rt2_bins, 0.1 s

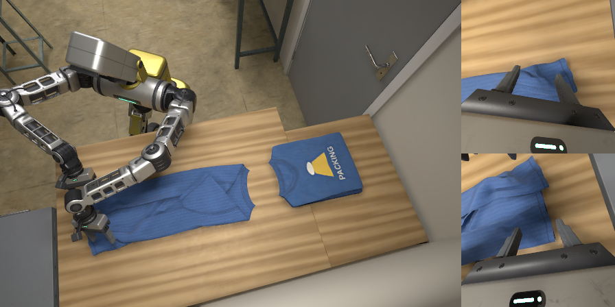R 512 -19 67, 49 35 -80, 47 -88 -10, 70. L 638 111 94, 40 29 -87, 16 -95 -25, 70. Base. Camera 625 562 1223, -37 -8 -93, -29 96 3

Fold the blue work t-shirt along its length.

0 129 128 127 129 127 129 93 131 124 126 125 125 136 93 128 128 128
